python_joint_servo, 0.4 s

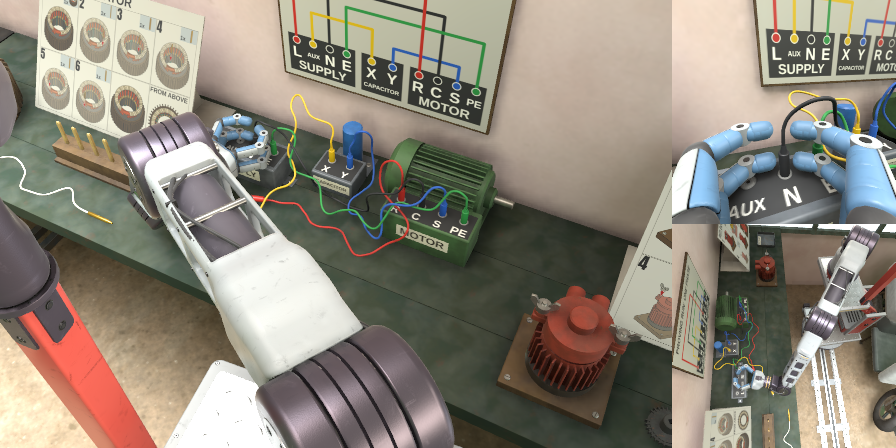R joints -53 92 55 -104 81 -122, 831 441 97, 94 -35 0, -35 -94 -1, 16, tips 18 -18 131, 18 14 130, -18 17 130, -18 -17 130. Torso joints 544. Base. Camera -11 -83 965, 59 26 -76, 37 -93 -2
arm.servo_j([-0.925, 1.605, 0.957, -1.812, 1.411, -2.126])
arm.gripper.move(0.016)
arm.move_thumb(0.018, -0.018, 0.131)
arm.move_index(0.018, 0.014, 0.130)
arm.move_middle(-0.018, 0.017, 0.130)
arm.move_ring(-0.018, -0.017, 0.130)
torso.move(0.544)
base.move(0.000, 0.000, 0.000)

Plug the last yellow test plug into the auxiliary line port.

arm.servo_j([-0.995, 1.528, 1.042, -1.657, 1.389, -2.086])
arm.gripper.move(0.029)
arm.move_thumb(0.018, -0.023, 0.131)
arm.move_index(0.018, 0.022, 0.130)
arm.move_middle(-0.018, 0.022, 0.130)
arm.move_ring(-0.018, -0.022, 0.130)
